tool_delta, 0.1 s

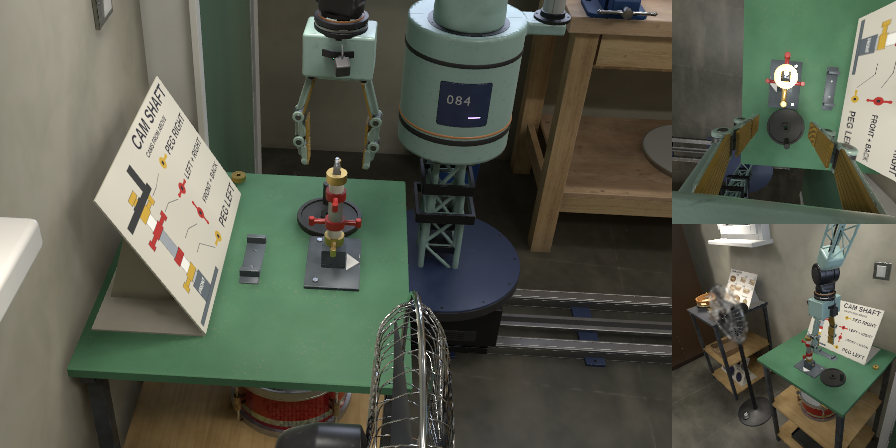R 25 789 1308, 0 100 -2, -99 0 10, 98. Camera 979, 2 59 81, 100 -3 0

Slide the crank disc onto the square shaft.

R474506553500498506533
